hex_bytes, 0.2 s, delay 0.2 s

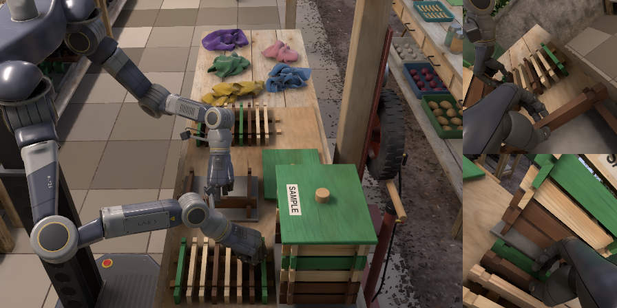R 16 942 723, 8 100 0, 100 -8 -3, 15, tips 15 31 124, 23 61 125, 6 62 126, -10 40 66, -22 39 60. L -77 932 940, 0 100 -2, 3 2 100, 12, tips 15 -33 125, 24 -60 126, 6 -60 125, -10 -43 56, -22 -42 50. Base. Camera 1025, -2 63 78, 100 3 0

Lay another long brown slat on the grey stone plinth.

800800800800800800D7080080080080080080080080080080080080080080080079D9A479F7F87F6683D227FF7DB8017F483280180082680180080D8337FF810829800800800
